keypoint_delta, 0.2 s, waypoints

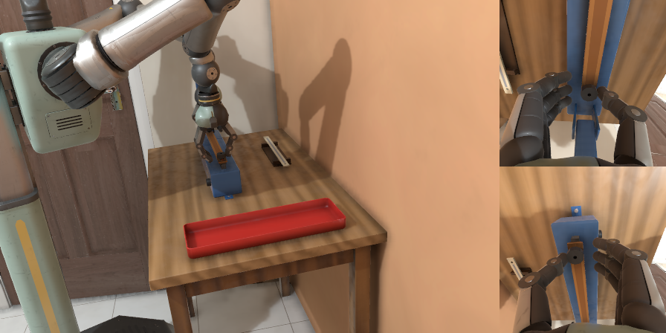R -135 436 1189, 1 100 1, -98 1 -22, 37, tips 0 -31 146, 23 24 146, 0 24 146, -23 26 147. L -172 436 1460, 0 100 -1, -97 0 -22, 38, tips 0 31 145, 23 -25 147, 0 -24 146, -23 -24 147. Base. Camera 554, -4 38 92, 100 9 0

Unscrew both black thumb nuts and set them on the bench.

R509499501494501499503500501t500505499i500500500m500501500r500499500 L490498499506500502497499501t500495499i500500500m500500500r500500500
